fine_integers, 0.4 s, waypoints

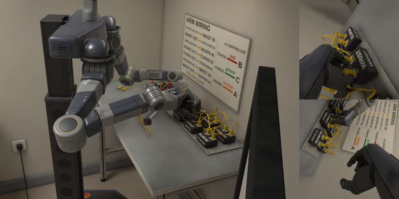R 452 -241 1053, 85 0 -53, 0 100 0, 19, tips 15 23 124, 15 71 125, 6 43 74, -10 40 66, -21 39 59. L 517 87 862, 33 -2 -94, -34 93 -14, 0, tips 11 -39 122, 15 -62 126, 7 -45 63, -10 -43 56, -22 -42 51. Base. Camera 222 -1323 1637, 4 90 -43, 100 -3 3
45224,-24071,105318,65,21314,-1,1883,1511,2311,12437,1521,7055,12549,616,4331,7405,-985,4045,6581,-2147,3929,5912,51658,8694,86241,-5251,27608,-1173,0,1104,-3887,12235,1520,-6224,12581,672,-4494,6274,-1025,-4288,5558,-2211,-4152,5064,0,0,0

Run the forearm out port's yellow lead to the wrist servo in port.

45530,-24046,105214,68,21338,4,1885,1470,2272,12425,1474,7032,12547,611,4352,7398,-988,4048,6556,-2093,3965,5843,51695,8734,86650,-5252,27625,-1159,728,1512,-2685,12406,1500,-6680,12529,673,-4443,6925,-1021,-4068,6291,-2116,-3939,5675,-1,-8,-2
